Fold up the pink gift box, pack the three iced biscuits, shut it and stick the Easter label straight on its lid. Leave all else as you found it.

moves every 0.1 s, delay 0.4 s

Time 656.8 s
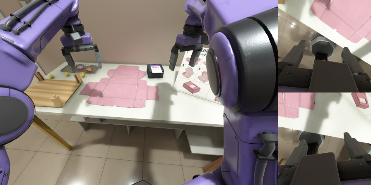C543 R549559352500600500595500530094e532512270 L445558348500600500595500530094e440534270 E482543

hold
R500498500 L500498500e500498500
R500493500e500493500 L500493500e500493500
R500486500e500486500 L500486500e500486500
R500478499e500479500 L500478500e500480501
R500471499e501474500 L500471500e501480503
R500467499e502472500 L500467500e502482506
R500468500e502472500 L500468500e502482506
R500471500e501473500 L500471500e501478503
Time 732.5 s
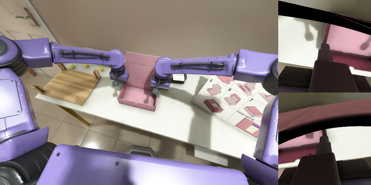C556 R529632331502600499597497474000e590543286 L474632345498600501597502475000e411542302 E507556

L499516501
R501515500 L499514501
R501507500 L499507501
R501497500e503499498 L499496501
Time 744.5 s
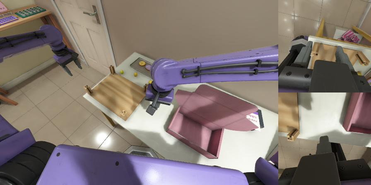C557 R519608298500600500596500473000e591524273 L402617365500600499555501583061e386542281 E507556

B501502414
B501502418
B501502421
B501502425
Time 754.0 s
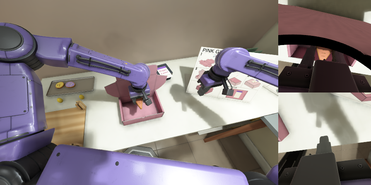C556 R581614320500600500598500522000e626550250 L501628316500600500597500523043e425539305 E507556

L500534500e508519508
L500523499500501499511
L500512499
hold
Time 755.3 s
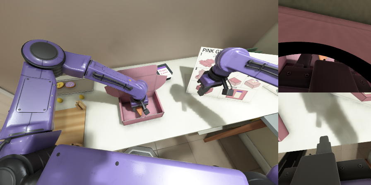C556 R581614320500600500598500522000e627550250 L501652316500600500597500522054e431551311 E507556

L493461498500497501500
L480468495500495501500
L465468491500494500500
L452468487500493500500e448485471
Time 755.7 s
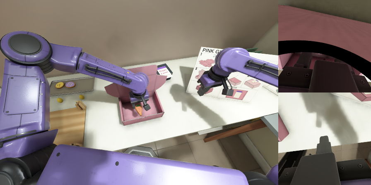C556 R581614320500600500598500522000e626550250 L501638316501600500597499522054e427544308 E507556

L445469484500493500500e442491465
L442470484499492501500e440498461
L442471485499492501500e441503455
L443471485499492501500e442510451
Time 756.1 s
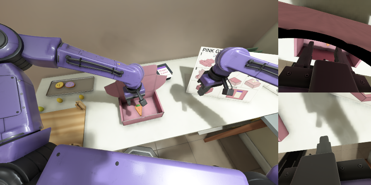C557 R581614320500600500598500522000e626550250 L493625314500600500596500528054e419537302 E507556

L443472485500492501500e445519449
L443475490499492501500
L444479497499493501500e456540457
L446485510499493501500e465546467
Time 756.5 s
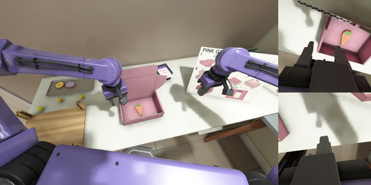C556 R581614320500600500598500522000e627550250 L473614309501600500593499537054e398535289 E507556

L447490521499493501500
L448495533499492501500
L449498539500492502500
L449500543500492502500
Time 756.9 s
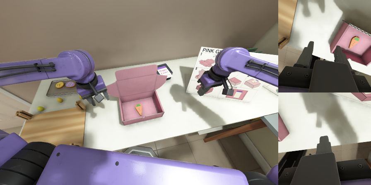C556 R581614320500600500598500522000e627550250 L454606307501600500589499545054e379544272 E507556

L449501544500492502500
L449501544500492501500
L449501544500492501500
L449504543500492501500
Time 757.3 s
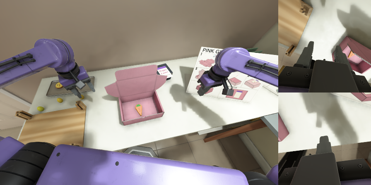C556 R581614320500600500598500522000e627550250 L436604317501600500585499553054e372558264 E507556

L450509541500492501504
L451518539501492501500
L453525536501492501504e504501512
L454533534501492501500
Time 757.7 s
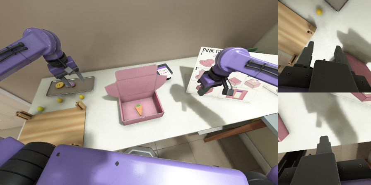C556 R581614320500600500598500522000e627550250 L419604333501600499579500561054e371560264 E507556

L455537532501492501504
L455540531501492501500
L455540531501493501504
L454540531501493501500
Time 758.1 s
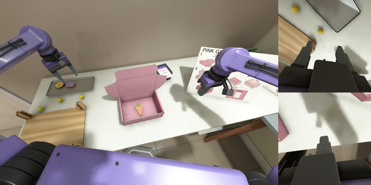C556 R581614320500600500598500522000e627550250 L402610346501600499573500568062e373558267 E507556

L456539530501493501500
L462533525501493501500
L472525519501495501500
L483514511
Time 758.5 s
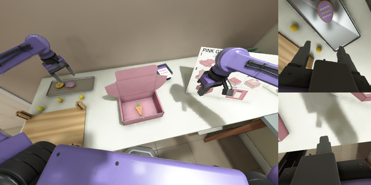C556 R581614320500600500598500522000e627550250 L387623357501600499567500575070e376558274 E507556

L492506505501499501503
hold
hold
hold
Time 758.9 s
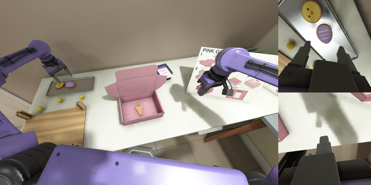C557 R581614320500600500598500522000e627550250 L375634365501600499561500579070e381559284 E507556

hold
hold
L500504500500497500497
L500508500500494500496
L500514499500489500500
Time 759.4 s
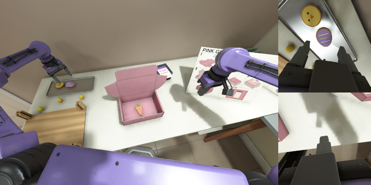C556 R581614320500600500598500522000e627550250 L374635366500600500560500580073e382560285 E507556

L499519499500485500497e501506503
L499522499500482500500e501509504
L499524499500482500500
L500524499500486500500
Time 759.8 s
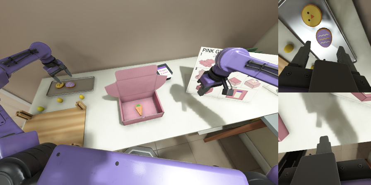C556 R581614320500600500598500522000e627550250 L374637366500600500557500582069e382560286 E507556

L500524499500491500500
L500522499500495500500
L500518500
L500511500
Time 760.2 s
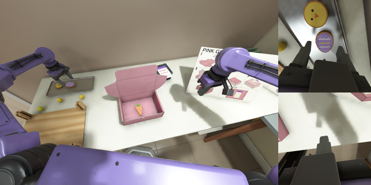C556 R581614320500600500598500522000e627550250 L374644366500600500539500592066e383562287 E507556

hold
hold
L500499500500500500497
L500499500500500500496
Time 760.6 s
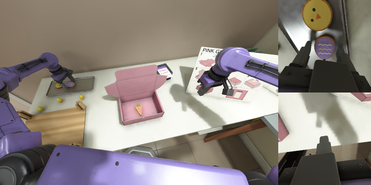C556 R581614320500600500598500522000e627550250 L374652366500600500533500595066e384565289 E507556

hold
L500500500500500500497
hold
L500500500500500500497
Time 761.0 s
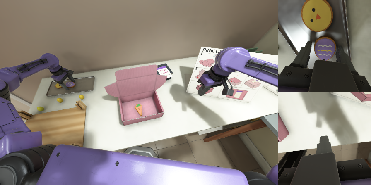C556 R581614320500600500598500522000e627550250 L373652366500600500533500595062e385565289 E507556

hold
L500500500500500500497
hold
hold
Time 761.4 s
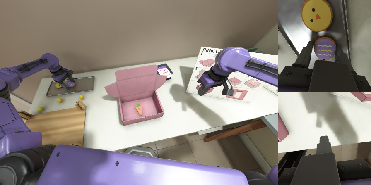C556 R581614320500600500598500522000e627550250 L373652366500600500533500595056e385565289 E507556

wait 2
L500488500500501500500
L501475499
L506458495500502500500
L512448488500503500500e485482476
L521444480500503500500e480486467
L527445475500503500500
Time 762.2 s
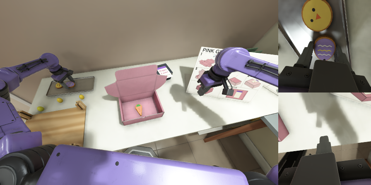C556 R581614320500600500598500522000e627550250 L373651366500600500533500594054e385565289 E507556

L532448470500503500500
L534450468499503500500
L535450467499503500500
L535450467499503500500
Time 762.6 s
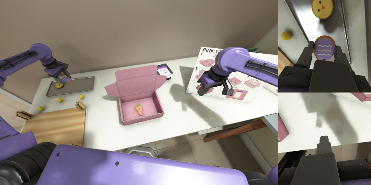C556 R581614320500600500598500522000e626550250 L378633362500600500536500593054e380559281 E507556

L535450467499504500500
L535451467e494508486
L536451466499503500500e497506493
L537453466499503500500e498503495
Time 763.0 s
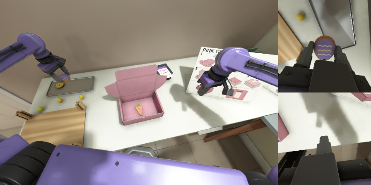C556 R581614320500600500598500522000e627550250 L390615351500600501539499592054e373559269 E507556

L540459467499504500500
L544467467
L550478466499503499500
L554487466499503499500
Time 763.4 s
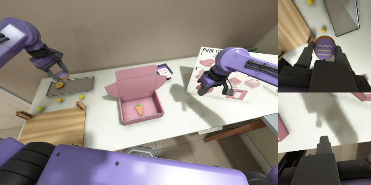C556 R581614320500600500598500522000e627550250 L402598339500600501543499590054e371562263 E507556

L558495465499504499500
L560498466
L561500466499503500500e511473511
L562500466499503499500
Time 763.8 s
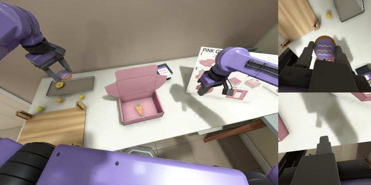C556 R581614320500600500598500522000e626550250 L417587327500600501546499589054e371559262 E507556

L562501466499504499500
L561502467499503499500
L560506471499503499500
L560512478499503499500
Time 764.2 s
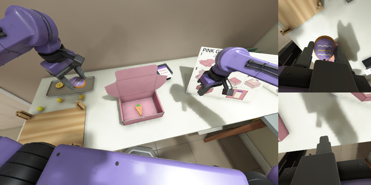C556 R581614320500600500598500522000e627550250 L438586315499600501550500587054e373552264 E507556

L559520489499504499500
L558528499e546475538
L557535506499503499500e551479539
L557539510500503498500e558479535
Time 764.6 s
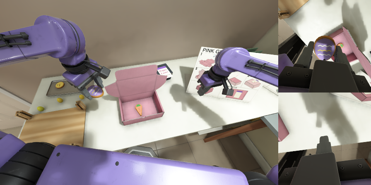C556 R581614320500600500598500522000e627550250 L459587304499600501553500585054e381538269 E507556

L556541511500504498500e565478529
L556541512500504498500e571479523
L556541512500503499500e573487522
L556540513500503499500e570500524
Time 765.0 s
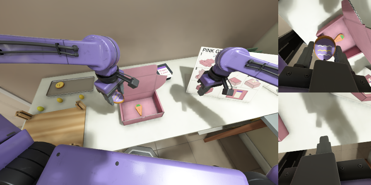C556 R581614320500600500598500522000e626550250 L479597304499600500556501583054e397527281 E507556

L556541513501503499500e564514527
L553540513500503498500
L544536510500503498500
L532528506
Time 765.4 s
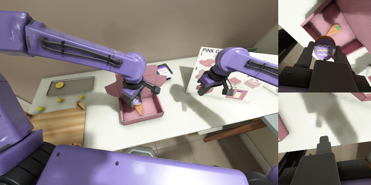C556 R581614320500600500598500522000e626550250 L498611308499600500559501580054e422520290 E507556

L518518503
L508508500501501499500
L502502500
hold
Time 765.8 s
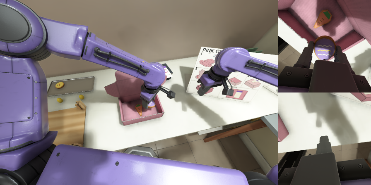C557 R581614320500600500598500522000e626550250 L515624312499600499562501578054e443526298 E507556

hold
L500509500
L500519500e505510506
L499536500e511517510
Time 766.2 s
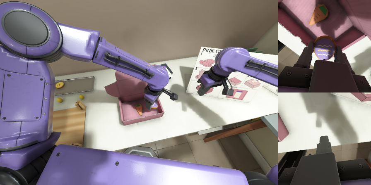C556 R581614320500600500598500522000e627550250 L518628312500600500563500578054e448528300 E507556

L500546500e515523512
L500550500e518524512
L500545500e516522510
L500534500e512517507
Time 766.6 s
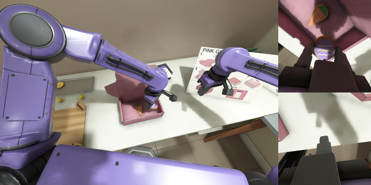C556 R581614320500600500598500522000e626550250 L518631312500600500563500578054e449529300 E507556

L500523499500500500511
L500512499
hold
hold
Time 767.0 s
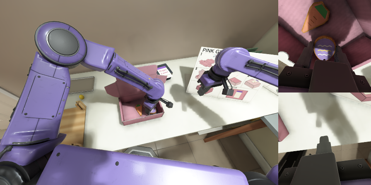C556 R581614320500600500598500522000e626550250 L518648312500600500563500578054e454537304 E507556

hold
hold
L500498500
L500488500
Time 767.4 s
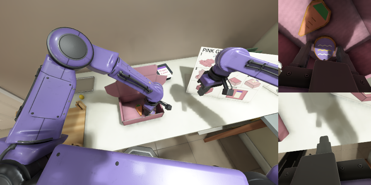C556 R581614320500600500598500522000e626550250 L518653312500600500563500578065e457541305 E507556

L500474500
L500457501e483478492
L499447500e479475489
L497450499e479477490
L493459498e480480490
L481464495e472480489
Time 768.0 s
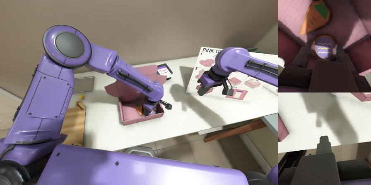C556 R581614320500600500598500522000e626550250 L518649312500600500563500578065e456538304 E507556

L468463493e460478485
L456460490e448476479
L449460488500501500500e443479475
L446461487e440483472
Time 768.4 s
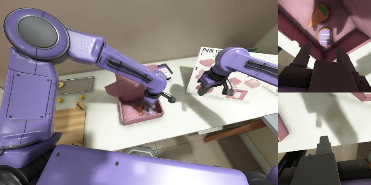C556 R581614320500600500598500522000e627550250 L517632312500600500563500578065e448530301 E507556

L446462488e439488469
L447462488e439494465
L447462488e440500462
L446462487499501501500e441506459
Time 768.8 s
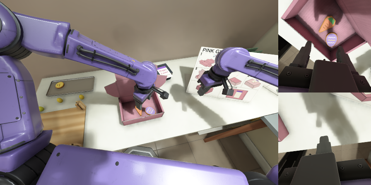C556 R581614320500600500598500522000e626550250 L504618309500600500563499577065e432522295 E507556

L446462488e444511457
L446464489e445523462
L446466493e446538471
L444473500e448552481
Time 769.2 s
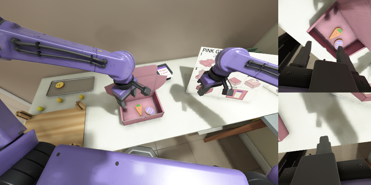C556 R581614320500600500598500522000e626550250 L485605305501600501564499577065e410519283 E507556

L443480508499501501500e455560488
L441489517e464562492
L440495523e472557491
L439499528500500502500e479548488
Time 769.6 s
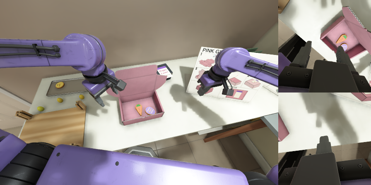C556 R581614320500600500598500522000e626550250 L467592302501600500565499576065e389527270 E507556

L439500529e485541488
L439501529
L438501529
L438501530500501501500
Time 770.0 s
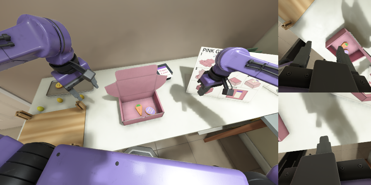C556 R581614320500600500598500522000e627550250 L447586306502600500566499576065e375549265 E507556

L438501530
L440503530
L442507529
L445515530
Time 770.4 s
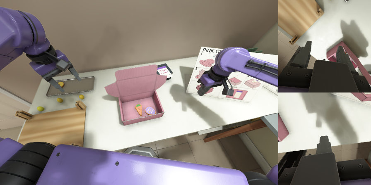C556 R581614320500600500598500522000e627550250 L426586316501600500566499575065e370562261 E507556

L449523530500500501503
L453533531500501501500
L457539531
L459543532
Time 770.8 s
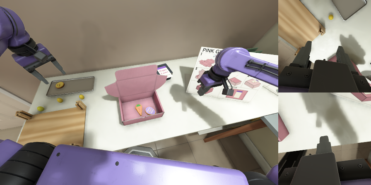C556 R581614320500600500598500522000e627550250 L405587327501600500567499575065e369567259 E507556

L459545532501500502503
L459545532
L459545532501501501500
L459545532
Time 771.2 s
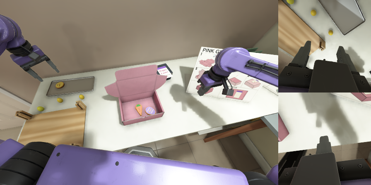C556 R581614320500600500598500522000e627550250 L388597338501600499567499574068e369567260 E507556

L459545532501501501503e514493533
L459545532
L461544531
L467537526
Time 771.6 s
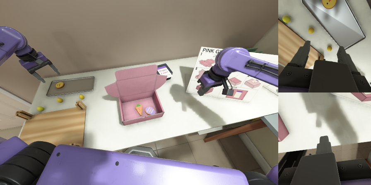C556 R581614320500600500598500522000e627550250 L375612349501600499567500574071e371563265 E507556

L474528520501501501500
L485516512
hold
hold
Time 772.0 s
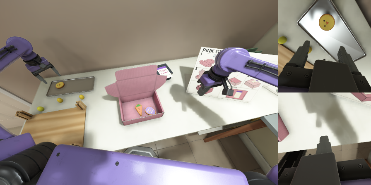C556 R581614320500600500598500522000e627550250 L361628360501600499568500573074e378562279 E507556

hold
hold
L500506501500502500500
L500512501500506500497
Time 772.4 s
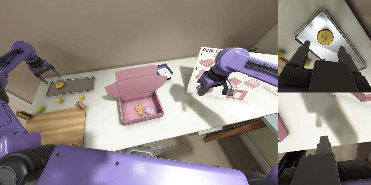C556 R581614320500600500598500522000e627550250 L354635365501600500569500573074e384565288 E507556

L500522501500511500500
L501529500500515500500
L501533500500514500500
L501531500500511500500
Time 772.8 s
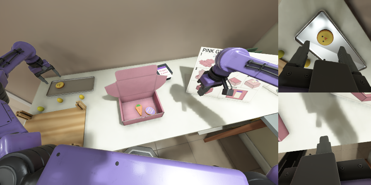C556 R581614320500600500598500522000e627550250 L354635365500600500569500572074e384565288 E507556

L500525500
L500519500500502501497
L500511500501500500497
L500505500
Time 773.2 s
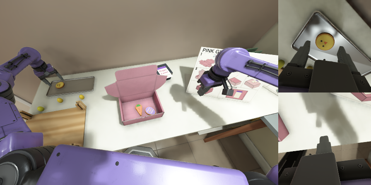C556 R581614320500600500598500522000e627550250 L355645365500600500579500561071e385569290 E507556

hold
L500500500500500500497
L500500500500500500496
L501500500500500500497
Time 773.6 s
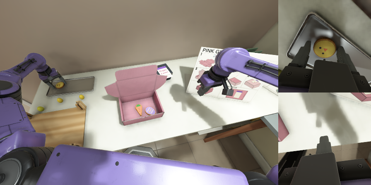C556 R581614320500600500598500522000e627550250 L355652365500600500582500557068e387572292 E507556

hold
L500500500500500501497
hold
L500500500500500500497
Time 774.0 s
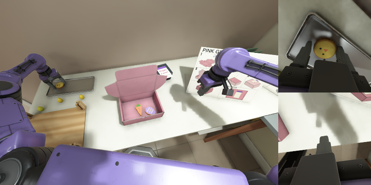C556 R581614320500600500598500522000e627550250 L354653365500600500582500557064e386573292 E507556

hold
hold
hold
L500489500500500500497
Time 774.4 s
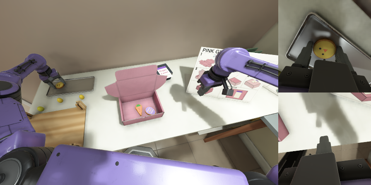C556 R581614320500600500598500522000e627550250 L355653365500600500582500557059e386572292 E507556

L502477499500500500496
L508462495500502500508
L516455488499503500500e479479470
L527455480500506500500e473481458
